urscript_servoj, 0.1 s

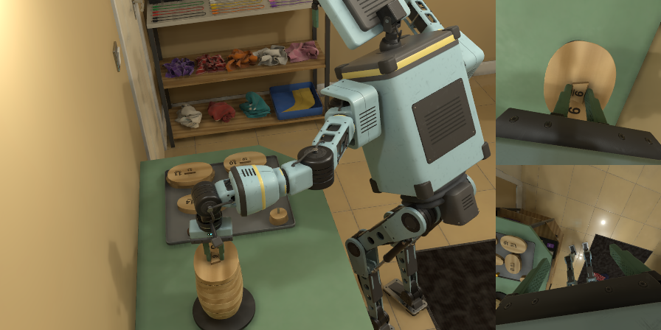R joints 140 19 -77 75 -73 115 -118, 513 -102 462, 0 0 -100, 0 -100 0, 110. L joints 105 127 -85 59 97 -91 77, -25 831 236, 0 0 -100, 57 82 0, 25. Torso joints 409. Base. Camera -1004 1352 1395, 66 -44 -61, -60 -79 -8
servoj([2.4376, 0.3300, -1.3472, 1.3025, -1.2667, 1.9985, -2.0600]) # right
rq_move(0) # right
servoj([1.8393, 2.2215, -1.4758, 1.0255, 1.6995, -1.5803, 1.3428]) # left
rq_move(196) # left
set_torso([0.409])
set_base([0.000, 0.000, 0.0000])

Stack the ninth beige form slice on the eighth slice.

servoj([1.8412, 2.2215, -1.4787, 1.0262, 1.6992, -1.5784, 1.3432]) # left
rq_move(157) # left
set_base([0.000, 0.000, 0.0001])
